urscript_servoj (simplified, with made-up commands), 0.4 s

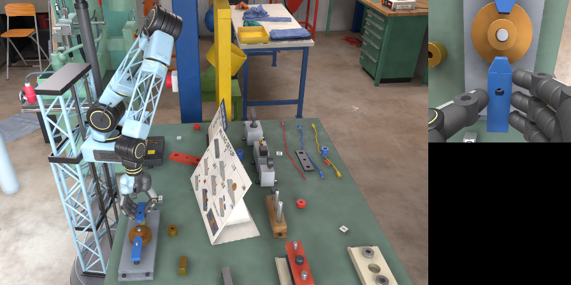R joints 0 35 -65 138 56 39 59, 297 -355 100, 0 -1 -100, -98 -20 0, 25, tips 0 -25 175, 30 23 178, 0 23 178, -30 23 178. Torso joints 558. Base. Camera 765 -1430 1103, -13 84 -53, 99 14 -2
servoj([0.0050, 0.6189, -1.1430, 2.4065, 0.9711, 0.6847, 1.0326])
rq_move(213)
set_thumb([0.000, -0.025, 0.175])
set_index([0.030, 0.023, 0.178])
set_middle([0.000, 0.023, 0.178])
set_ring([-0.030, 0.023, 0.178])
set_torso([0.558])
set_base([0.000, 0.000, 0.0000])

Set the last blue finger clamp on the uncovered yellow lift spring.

servoj([0.0228, 0.6274, -1.1182, 2.4091, 0.9950, 0.6709, 1.0158])
rq_move(238)
set_thumb([0.000, -0.012, 0.171])
set_index([0.030, 0.015, 0.175])
set_middle([0.000, 0.017, 0.176])
set_ring([-0.030, 0.015, 0.176])
set_base([0.000, 0.000, -0.0002])
